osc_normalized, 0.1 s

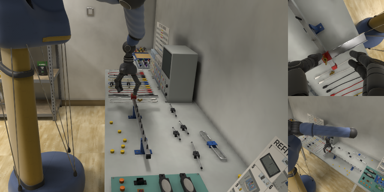R 344 -508 123, -1 0 -100, -37 93 0, 81, tips 0 -53 176, 15 50 178, -15 50 178. Base. Camera -605 -1659 676, 64 68 -37, 74 -67 6

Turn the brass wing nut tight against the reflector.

[-0.015, 0.002, -0.002, 0.000, 0.000, 0.000, -0.05, 0.000, 0.000, 0.000, 0.000, 0.000, 0.000, 0.000, 0.000, 0.000, 0.000, 0.000, 0.000]
